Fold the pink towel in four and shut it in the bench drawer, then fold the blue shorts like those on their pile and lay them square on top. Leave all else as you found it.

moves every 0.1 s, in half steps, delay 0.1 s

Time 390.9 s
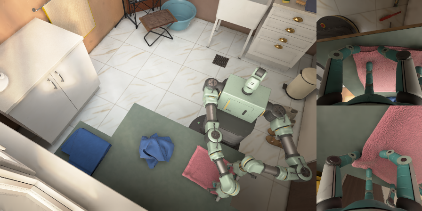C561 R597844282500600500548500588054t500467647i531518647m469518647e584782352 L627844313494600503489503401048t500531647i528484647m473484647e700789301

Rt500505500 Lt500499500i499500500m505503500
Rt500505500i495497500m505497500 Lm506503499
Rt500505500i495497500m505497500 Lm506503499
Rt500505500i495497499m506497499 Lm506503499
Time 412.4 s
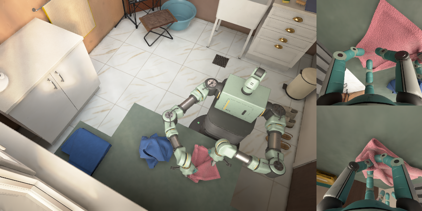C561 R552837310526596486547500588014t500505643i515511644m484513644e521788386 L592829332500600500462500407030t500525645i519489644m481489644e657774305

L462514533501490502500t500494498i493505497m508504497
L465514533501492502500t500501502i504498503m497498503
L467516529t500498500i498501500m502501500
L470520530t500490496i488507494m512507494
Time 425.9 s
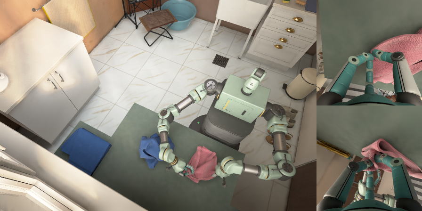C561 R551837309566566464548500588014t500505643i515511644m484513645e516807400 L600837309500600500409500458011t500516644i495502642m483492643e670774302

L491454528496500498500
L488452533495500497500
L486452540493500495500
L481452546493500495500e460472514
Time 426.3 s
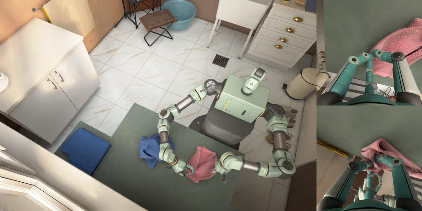C561 R551837309566566464548500588014t500505643i515511644m484513645e516807400 L598830313501600498409500458011t500516644i495502642m483492643e667769303

Re509508492 L479458550493500495500
L478462552493500495500
L478472552493500495500
L475480551493500495500
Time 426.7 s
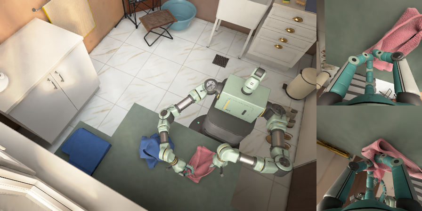C561 R551837309566566464548500588014t500505643i515511644m484513645e516808400 L594823322505600494409502458011t500516644i495502642m483492643e659762306

L475488551492500493500
L476494550491500495500
L478498549489500493500
L477498547489500493500
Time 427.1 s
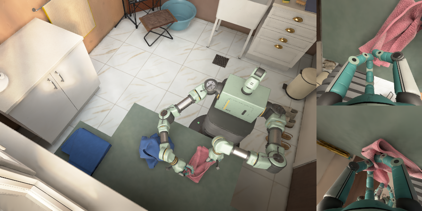C561 R551837309566566464548500588014t500505643i515511644m484513645e516808400 L590822329508599489409503458011t500516644i495502642m483492643e650760310

L477500547491500492500i474515473
L475500546492500493500t500477486
L478502543492500493500
L479502540492500496500
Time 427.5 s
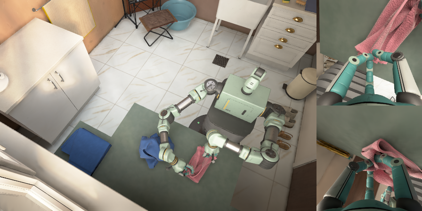C561 R551837309566566464548500588014t500505643i515511644m484513645e516808399 L585822337512598484409504458012t500516644i495503642m483492643e641758316

L483502537492500496500
L484502531
L491500520496500498500
L496500511
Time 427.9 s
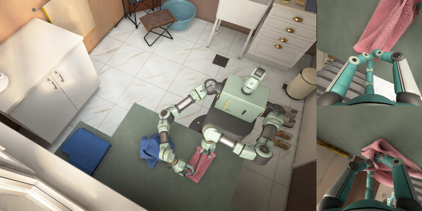C561 R551837309566566464548500588014t500505643i515511644m484513645e516808399 L582823342514597480409505458012t500516644i495503642m483492643e635757320

hold
hold
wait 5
R497496503
R491496505
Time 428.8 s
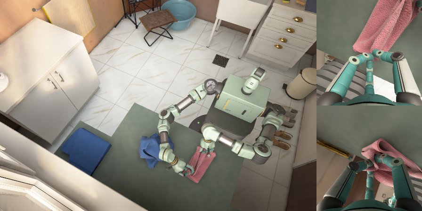C561 R551837309566566464548500588014t500505643i515511644m484513645e516808399 L582823342514597480410505458012t500516644i495503642m483492643e635757320

R487496506
R484496505t500521483
Rt500508491i479486486m519486486
Rt500482501i498496498m502495497
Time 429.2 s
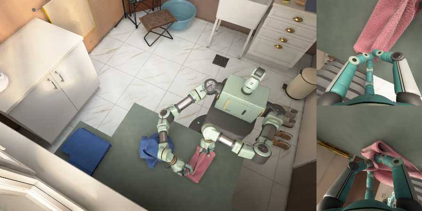C561 R548836309566566464548500588013t500505643i515511644m484512645e516808400 L582823342514597480410505458012t500516644i495503642m483492643e635757320

Rt500465503i512505502m489503501
Rt500467503i514509503m487508503
Rt500474502i514510503m487509503
Rt500490500i506504501m494504501
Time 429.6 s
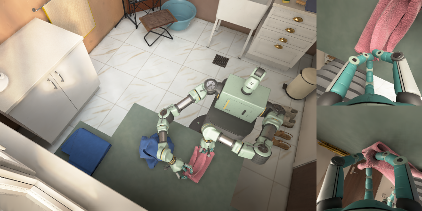C561 R548836309566566464548500588042t500472646i526514646m474515646e516808400 L582823342514597480410505458012t500516644i495503642m483492643e635757320

Rt500497500m499501500
R503496503m500500501
R497492505m500500501
R488486510t500499500i501501500m499501500
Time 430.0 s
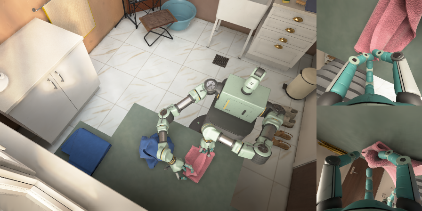C561 R548836309566566464548500588052t500466646i529517646m470517647e516808400 L582823342514597480410505458012t500516644i495503642m483492643e635757320

R480478514
R474474516t500497500i502502500m498501499
R471470518i502501500m498501500
R470468520i502501500m498501500
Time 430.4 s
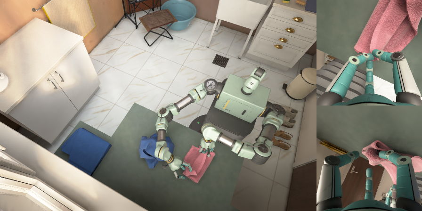C561 R544833312566566464548500588056t500464646i531518647m469518646e514805402 L582823342514597480410505458012t500516644i495503642m483492643e635757320

R466466522503500503500
R465464523503500507500
R466462525509500514500
R467462529511500520500
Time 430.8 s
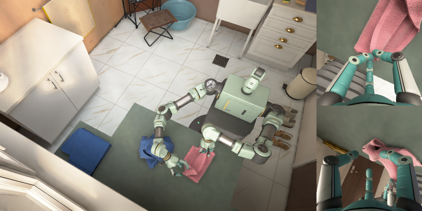C561 R539829315565568465548500588058t500463646i532519647m468519647e512802404 L582823342514597480410505458012t500516644i495503642m483492643e635757320

R471460531513500523500
R475462536512500524500
R476462537512500524500
R480466539512500521500
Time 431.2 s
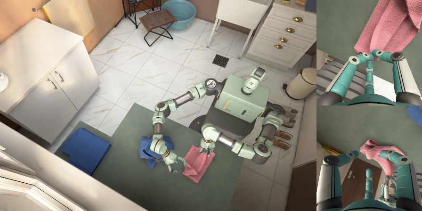C561 R533823320555578470548501588058t500463646i532519647m468519647e509792406 L582823342514597480410505458012t500516644i495503642m483492643e635757320

R483466537512500521500
R486470537511500520500
R488472533509500518500
R490476529509500514500
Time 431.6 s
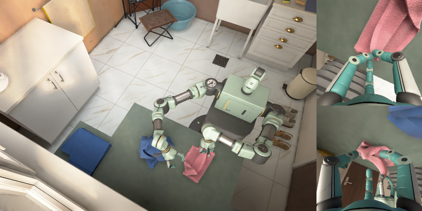C561 R529818326546585475548501588058t500463646i532519647m468519647e507786409 L582823342514597480410505458012t500516644i495503642m483492643e635757320

R495484519
hold
hold
hold
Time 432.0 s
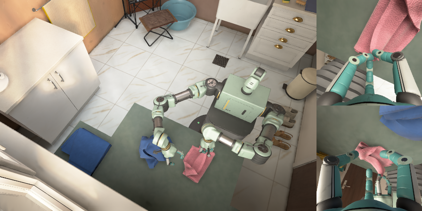C561 R528817329543587477548500588058t500463646i532519647m468519647e507784410 L582823342514597480410505458012t500516644i495503642m483492643e635757320

hold
hold
R504496502
hold
R504494502
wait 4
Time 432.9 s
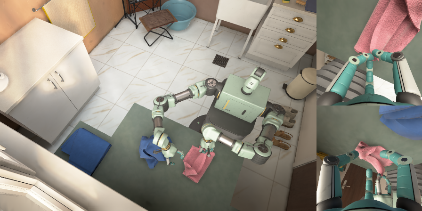C561 R528816329543587477548500588058t500463646i532519647m468519647e507783410 L582823342514597480410505458012t500516644i495503642m483492643e635757320

R509500505503502503500 L511498494501500502500
R519502511504504505500i499499500m501499500 L518498488504500502500
R525506515506508508500 L526496479507500505500
R529506517506510508500t500499500 L533496474509500505500
R534508519509510508500t500503500i495497499m505497499 L537496470511500507500
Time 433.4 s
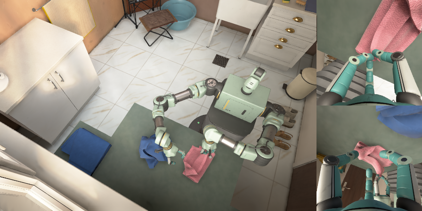C561 R531817330540589478550499586057t500463646i531518647m469518647e507784411 L584823340513598482409504458012t500516644i495503642m483492643e638758318

R536508519509512508500t500502500i499500500m501500500 L540498467511500507500
R539510520512512508500t500504500i494497499m506497499 L542498466512500508500
R540510521513514510500t500501501i501501501m499501501 L545498463512500508500
R543512522513514510500 L547498462512500508500
